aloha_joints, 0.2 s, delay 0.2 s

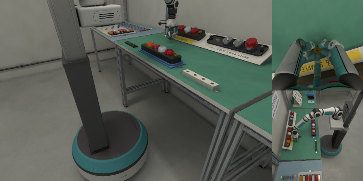R joints -21 72 56 0 52 6, 705 254 839, 0 0 -100, 96 27 0, 20, tips 0 -17 146, 16 -5 146, 11 14 146, -11 15 146, -17 -5 146. Torso joints 771. Base. Camera -92 -882 1167, 31 79 -53, 92 -40 -6
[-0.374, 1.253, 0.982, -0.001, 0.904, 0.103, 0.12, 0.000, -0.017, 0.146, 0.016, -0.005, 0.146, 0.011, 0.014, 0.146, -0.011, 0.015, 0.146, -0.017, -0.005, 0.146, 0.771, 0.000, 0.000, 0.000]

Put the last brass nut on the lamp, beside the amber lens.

[-0.377, 1.025, 1.254, -0.003, 0.860, -0.104, 0.03, 0.000, -0.008, 0.141, 0.002, 0.000, 0.138, 0.003, 0.003, 0.139, -0.002, 0.003, 0.138, -0.003, -0.001, 0.138, 0.771, 0.000, 0.000, 0.000]
